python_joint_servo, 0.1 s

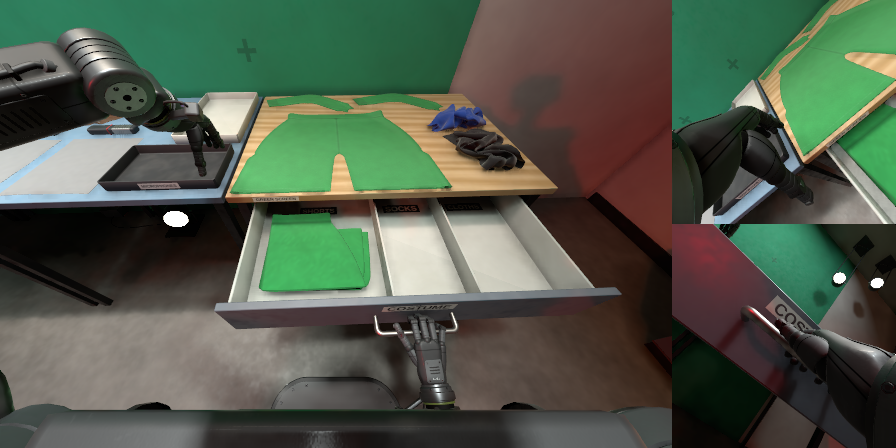R joints -37 45 -42 119 -112 -61 125, 281 -177 13, 85 6 -52, 52 3 85, 0, tips 58 78 67, 20 68 89, 4 69 93, -11 66 89, -31 55 77. L joints 127 60 -115 110 81 -67 52, 536 261 313, 0 0 -100, -100 0 0, 81, tips 13 10 103, 18 -89 104, 3 -90 105, -11 -90 102, -24 -88 86. Torso joints 546. Base. Head 0 50. Camera 127 1 582, 64 0 -77, 0 -100 0
right.servo_j([-0.643, 0.782, -0.735, 2.078, -1.958, -1.068, 2.174])
right.gripper.move(0.000)
right.move_thumb(0.058, 0.078, 0.067)
right.move_index(0.020, 0.068, 0.089)
right.move_middle(0.004, 0.069, 0.093)
right.move_ring(-0.011, 0.066, 0.089)
right.move_little(-0.031, 0.055, 0.077)
left.servo_j([2.216, 1.053, -2.003, 1.921, 1.413, -1.167, 0.900])
left.gripper.move(0.081)
left.move_thumb(0.013, 0.010, 0.103)
left.move_index(0.018, -0.089, 0.104)
left.move_middle(0.003, -0.090, 0.105)
left.move_ring(-0.011, -0.090, 0.102)
left.move_little(-0.024, -0.088, 0.086)
torso.move(0.546)
base.move(0.000, 0.000, 0.000)
head.move(0.000, 0.874)

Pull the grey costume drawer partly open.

right.servo_j([-0.595, 0.757, -0.704, 2.084, -1.889, -1.011, 2.124])
right.move_thumb(0.056, 0.078, 0.069)
right.move_middle(0.003, 0.077, 0.095)
right.move_little(-0.033, 0.054, 0.075)
left.servo_j([2.215, 1.052, -2.003, 1.920, 1.413, -1.166, 0.900])
head.move(-0.001, 0.873)
